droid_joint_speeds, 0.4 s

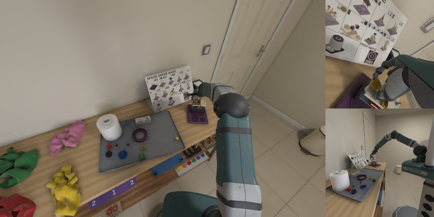R joints -7 51 71 19 1, 778 102 128, 2 1 -100, 99 10 2, 12, tips 1 29 124, 29 66 125, 7 45 68. Torso joints 686. Base. Camera 19 190 780, 69 15 -71, 21 -98 0

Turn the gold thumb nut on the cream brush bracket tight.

[0.00, 0.00, 0.00, 0.00, 0.00, 1.00, 0.029, 0.031, -0.002, -0.019, -0.032, -0.008, 0.000, 0.000, 0.003, 0.000, 0.000, 0.000, 0.000]
